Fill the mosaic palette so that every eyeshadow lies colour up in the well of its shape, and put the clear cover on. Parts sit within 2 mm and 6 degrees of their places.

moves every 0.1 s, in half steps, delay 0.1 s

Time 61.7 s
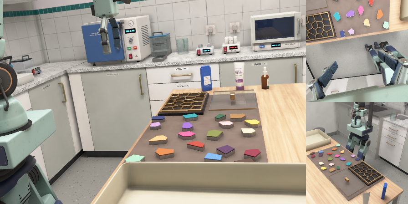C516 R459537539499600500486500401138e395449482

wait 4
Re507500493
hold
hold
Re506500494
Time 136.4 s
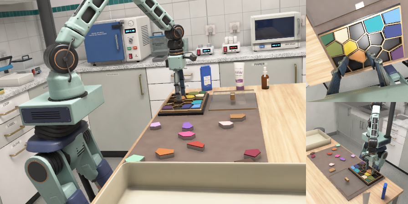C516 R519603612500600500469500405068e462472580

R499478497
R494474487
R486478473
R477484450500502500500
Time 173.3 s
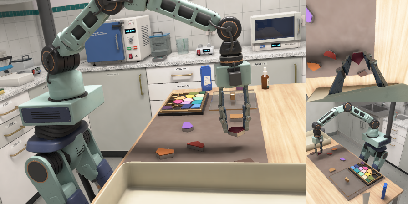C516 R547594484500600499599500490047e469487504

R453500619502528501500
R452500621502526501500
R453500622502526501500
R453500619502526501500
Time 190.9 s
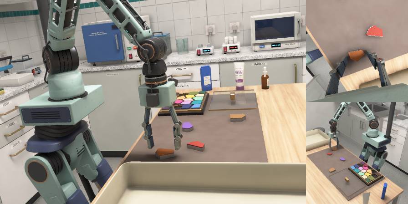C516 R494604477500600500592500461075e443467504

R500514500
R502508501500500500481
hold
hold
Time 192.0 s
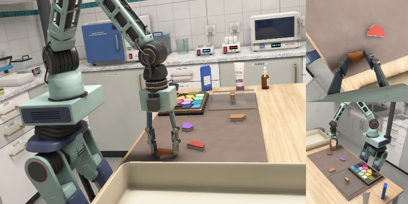C516 R494606477500600500592500461058e444468504

R499462502
R501454514500506500500
R503458533500514500500
R509470562500524500500
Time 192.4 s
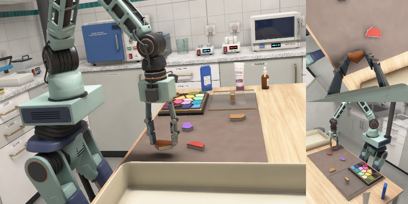C516 R495597481500600500590500456058e440463509

R512480587502534501500
R513490609502544501500
R514496622500550500500
R515498629500552500500
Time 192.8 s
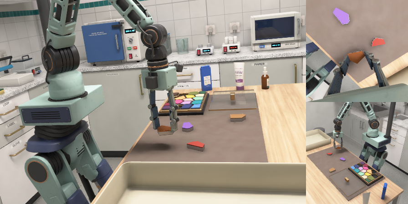C516 R497594503500600499572500431058e442458522

R515498629502552501500
R515500629503552499500
R516500627503552499500
R516500627503552499500
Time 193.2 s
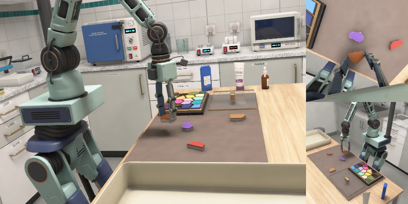C516 R501594531500600499541499409058e444456536

R514500626503552499500
R516500627503552499500
R516500630503554499500
R515500629502554501500
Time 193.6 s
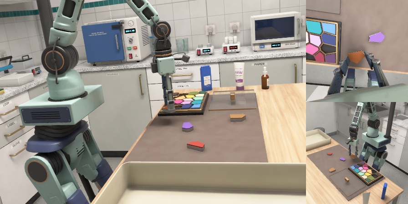C516 R504594558500600499503499400058e448457548

R516500627503552499500
R515500629503552499500
R513500628503552499500
R514502626503552499500
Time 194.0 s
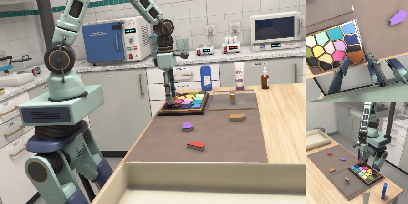C516 R507594586500600500465500407058e452460561

R515504624503550499500
R515506617503548499500
R510508598500540500500
R508510575501530498500
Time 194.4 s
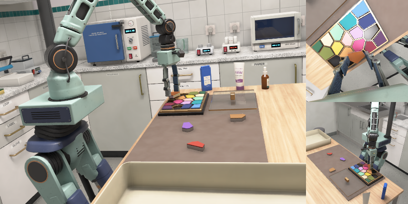C516 R510596610499600499435499424058e456466575

R508510552503522499500
R505508529503514499500
R502504515
R499502506501502498500
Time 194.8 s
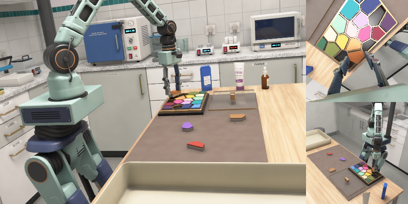C516 R511598618500600500427500432058e457469580

R500500500
hold
hold
R500510500
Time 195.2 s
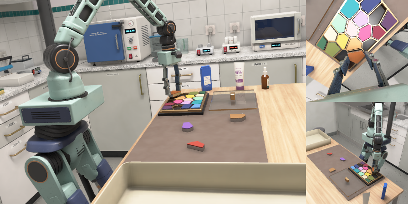C516 R511598618500600500426500432058e457469580

R499520502
R499522502
R498518499
R498512499
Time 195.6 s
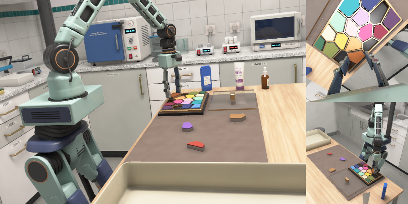C516 R511602619500600500426500432058e458470582

R500508500500500500508
R500502500
hold
R500498500
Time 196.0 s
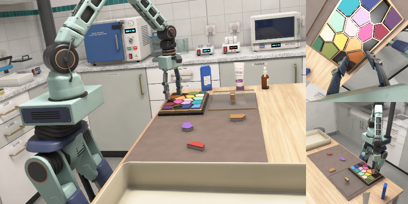C516 R511602618500600500426500432066e459471582

hold
hold
R500488500
R501476498500502500500
R501474487500506500500
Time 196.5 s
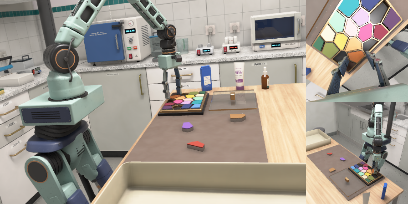C516 R511600618500600500426501433066e458470581

R503478469500510500489
R504484444500516500500
R507488420500522500500
R505494400499530502500
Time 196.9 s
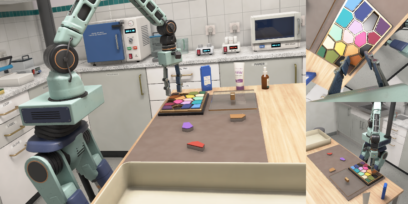C516 R512596607501600500419501441055e455466576

R508498385499534502500
R509498383500534500500
R510500381500536500500
R509500383500536500500
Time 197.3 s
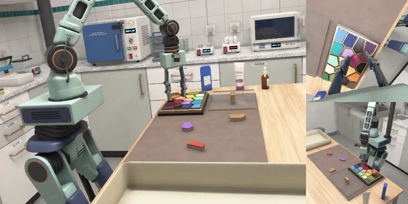C516 R513596582500600501406501465055e454462566

R509500383499536502500
R508500380499534502500
R508502385499534502500
R508502380498536499500
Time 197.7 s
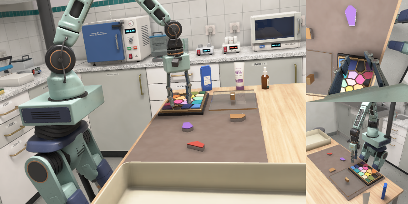C516 R515596557500600501400500490055e455461557

R509504383498536499500
R507510394499532502500
R507514408499526502500
R505514430498520499500
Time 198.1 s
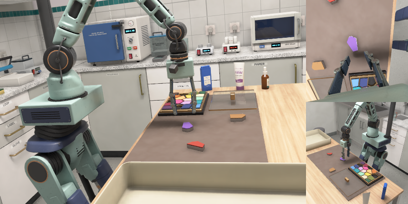C516 R517598534499600501401499514055e459463550

R504512451498514499500
R502508473498508499500
R501506484498506499500
hold
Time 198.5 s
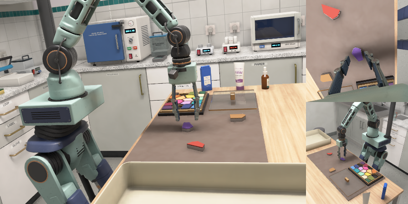C516 R517600527500600500402500522055e461465547

R500500500500500500500
hold
hold
R500514500
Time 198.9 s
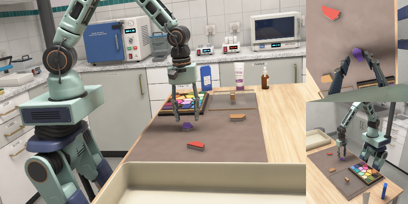C516 R517600527500600500402500522055e461465547

R500526500500498500500
R500528500
R498522499
R500514500
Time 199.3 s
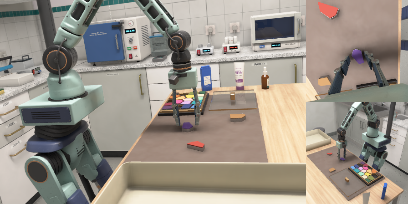C516 R517605527500600500402500521055e464467546

R500508500500500500481
hold
hold
hold
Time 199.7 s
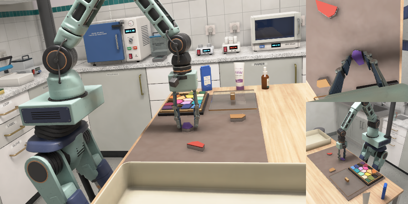C516 R517606527500600500402500521039e465468546

hold
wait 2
R500480500
R499460502
R499454506500490500500
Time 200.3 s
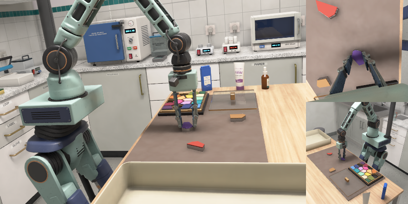C516 R517603527500600500402500521039e462466547

R499458513500478500500
R500468526500460500500
R496480540500442500500
R494490548497428501500
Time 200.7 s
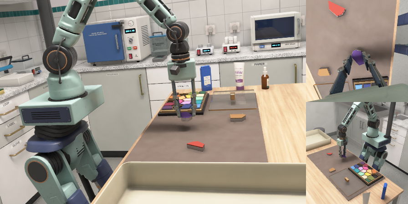C516 R517595531500600500400500499039e457462548

R496494552498418499500
R496498556500414500500
R494500555502416501500
R494500555502416501500
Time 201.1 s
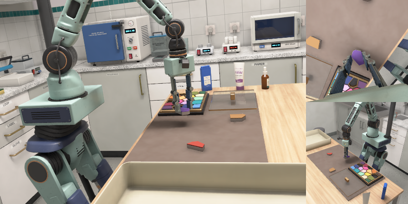C516 R516594542500600500419500441039e454460548

R495500553500416500500
R494500555500416500500
R494500555500416500500
R495500553500414500500
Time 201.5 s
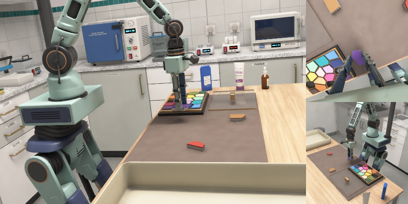C516 R514594554500600500470500405039e454460548

R494500555500414500500e504502493
R494500555500416500500
R494500555500416500500
R494502555500414500500
